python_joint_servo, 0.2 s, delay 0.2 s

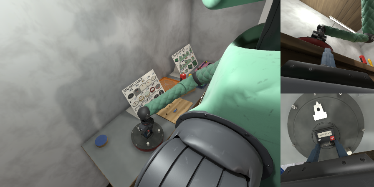R joints 42 39 -80 119 48 -88 76, 523 -72 68, -1 0 -100, 1 -100 0, 48. L joints 2 7 -66 60 26 105 141, 378 -93 -36, 46 -13 88, -27 -96 0, 0. Torso joints 896. Base. Camera 68 314 888, 61 -52 -60, -72 -67 -16
right.servo_j([0.738, 0.682, -1.404, 2.070, 0.832, -1.537, 1.330])
right.gripper.move(0.048)
left.servo_j([0.029, 0.121, -1.161, 1.047, 0.456, 1.826, 2.458])
left.gripper.move(0.000)
torso.move(0.896)
base.move(0.000, 0.000, 0.000)

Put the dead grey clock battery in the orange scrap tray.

right.servo_j([0.766, 0.690, -1.401, 2.102, 0.861, -1.562, 1.347])
right.gripper.move(0.038)
left.servo_j([0.029, 0.121, -1.161, 1.048, 0.456, 1.825, 2.458])
